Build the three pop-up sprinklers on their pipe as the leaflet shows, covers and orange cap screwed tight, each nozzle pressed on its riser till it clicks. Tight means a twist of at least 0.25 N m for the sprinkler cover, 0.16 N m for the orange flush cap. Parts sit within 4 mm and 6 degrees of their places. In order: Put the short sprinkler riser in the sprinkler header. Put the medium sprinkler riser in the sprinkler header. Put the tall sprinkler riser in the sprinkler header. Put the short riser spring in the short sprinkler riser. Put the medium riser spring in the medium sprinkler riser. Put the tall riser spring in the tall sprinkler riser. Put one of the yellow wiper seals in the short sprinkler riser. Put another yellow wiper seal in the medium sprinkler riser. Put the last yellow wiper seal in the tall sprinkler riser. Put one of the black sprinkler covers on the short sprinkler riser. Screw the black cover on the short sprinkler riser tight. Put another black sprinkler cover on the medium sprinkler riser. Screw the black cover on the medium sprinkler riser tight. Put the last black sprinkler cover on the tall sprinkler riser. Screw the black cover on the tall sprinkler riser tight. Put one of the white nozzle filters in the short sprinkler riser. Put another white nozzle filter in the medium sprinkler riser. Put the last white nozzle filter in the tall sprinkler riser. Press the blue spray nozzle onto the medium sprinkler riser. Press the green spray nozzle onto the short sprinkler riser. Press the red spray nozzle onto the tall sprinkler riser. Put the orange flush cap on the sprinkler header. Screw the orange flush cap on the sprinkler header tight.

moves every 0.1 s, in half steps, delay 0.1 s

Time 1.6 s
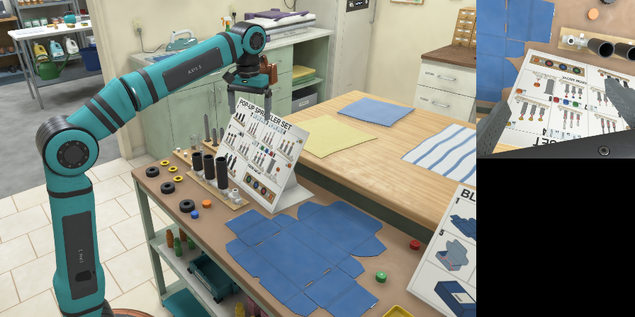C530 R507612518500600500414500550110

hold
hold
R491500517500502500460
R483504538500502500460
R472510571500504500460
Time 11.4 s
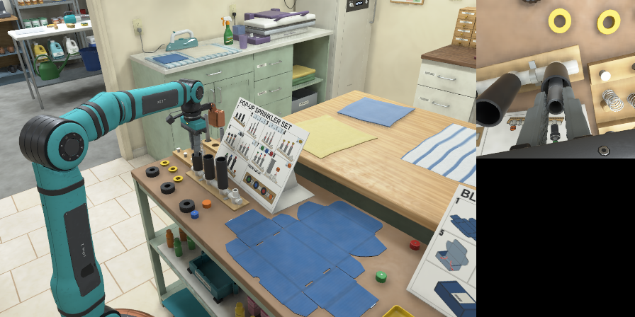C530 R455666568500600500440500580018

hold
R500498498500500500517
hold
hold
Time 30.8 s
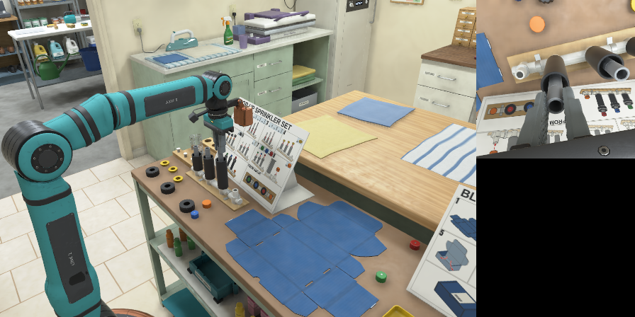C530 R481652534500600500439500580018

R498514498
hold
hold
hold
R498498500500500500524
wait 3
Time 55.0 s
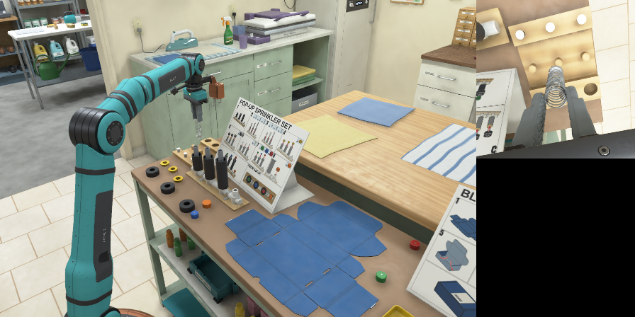C530 R454650609500600501439500580025

R524394428
R529404415
R534418403
R535428397
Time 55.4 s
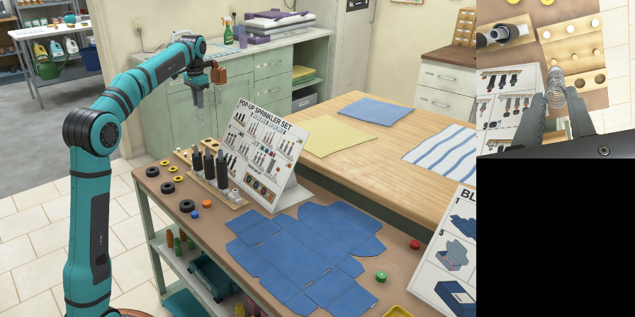C530 R459632596500600501440499580025

R537440391
R537448387
R538456382
R540462380
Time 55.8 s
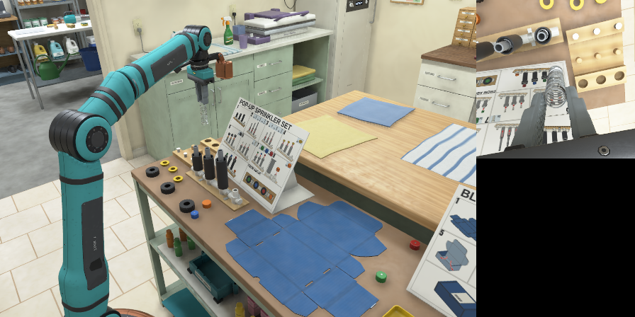C530 R466622577500600501440499580025

R540472380
R542478380
R542488378
R540496378
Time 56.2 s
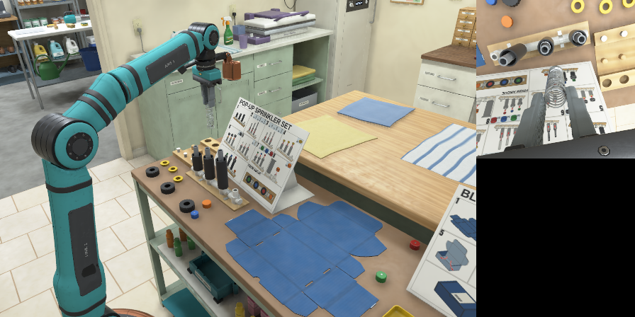C530 R473617556500600501440499580025

R536512385
R532528399
R522538432
R511538463
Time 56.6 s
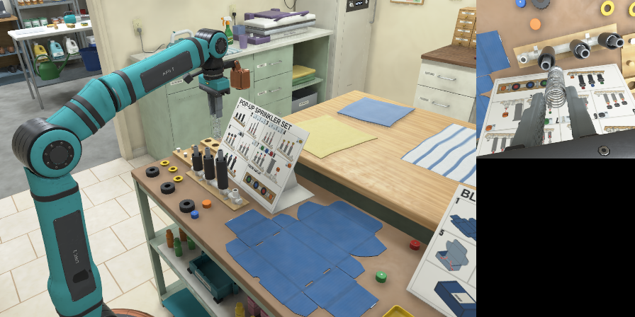C530 R480620537499600501440499580025

R503526488
hold
hold
hold
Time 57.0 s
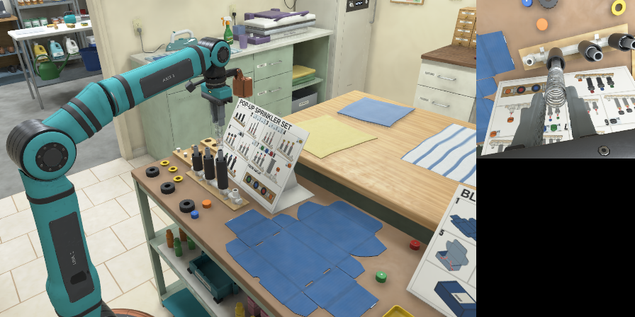C530 R481625534500600500440500580025

hold
hold
hold
R496498500
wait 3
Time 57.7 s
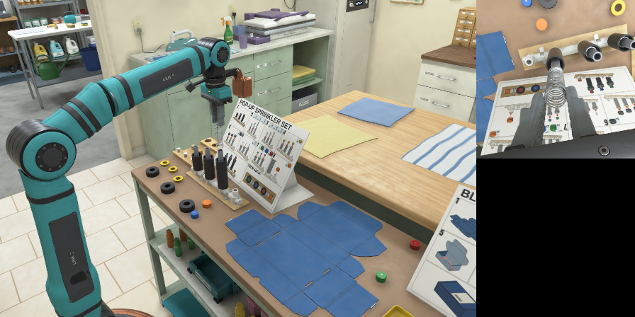C530 R481625534500600500439500580025

R498506498
R498516498
R498520498
R498520498
R498524498
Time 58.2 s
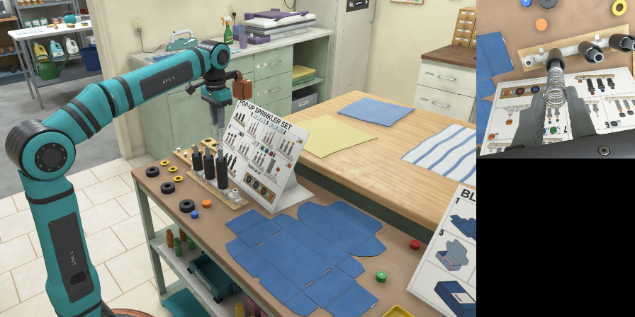C530 R481627534500600500440500580025

R498536498
R498550498
R498562498
R498568498
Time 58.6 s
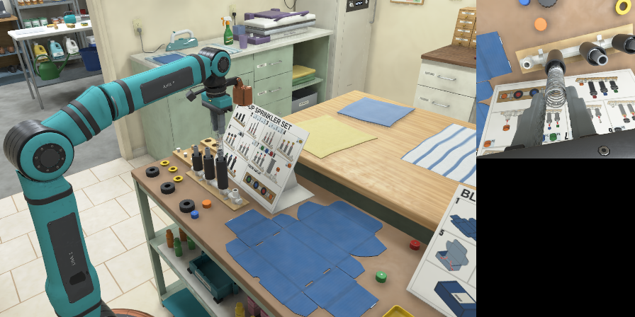C530 R481634534500600500440500580025

R498568498
R498568498
R498566500
R498562500
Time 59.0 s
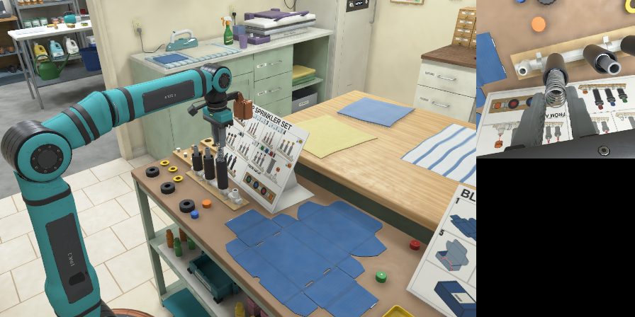C530 R481646534500600500440500580025

R498554500
R498540498
R498526498
R498512498
